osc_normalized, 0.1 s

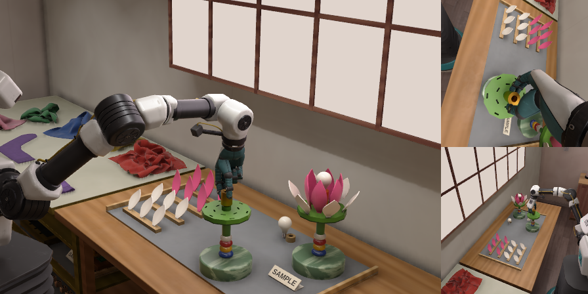R 460 -519 232, -26 -30 -92, 59 70 -40, 28, tips 14 25 124, 24 68 125, 6 69 125, -10 40 60, -21 40 54. Base. Camera -835 -1402 915, 77 54 -33, 58 -82 1

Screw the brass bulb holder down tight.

[0.000, 0.000, 0.000, 0.005, 0.001, -0.294, 0.72, 0.000, 0.000, 0.000, 0.000, 0.000, 0.000, 0.000, 0.000, 0.000, 0.000, 0.000, 0.000, 0.000, 0.000, 0.000, 0.000, 0.000, 0.000]
